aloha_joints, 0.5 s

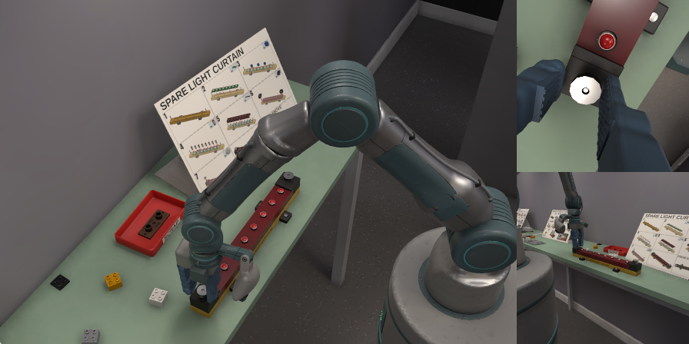R joints -22 38 108 -1 34 -71, 518 197 66, 0 -1 -100, -100 -7 0, 36. Torso joints 245. Base. Camera 75 899 1276, 30 -64 -71, -91 -42 0
[-0.387, 0.666, 1.886, -0.011, 0.587, -1.241, 0.40, 0.245, 0.000, 0.000, 0.000]

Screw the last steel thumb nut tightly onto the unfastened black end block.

[-0.354, 0.672, 1.871, -0.002, 0.595, -2.426, 0.40, 0.245, 0.000, 0.000, 0.000]
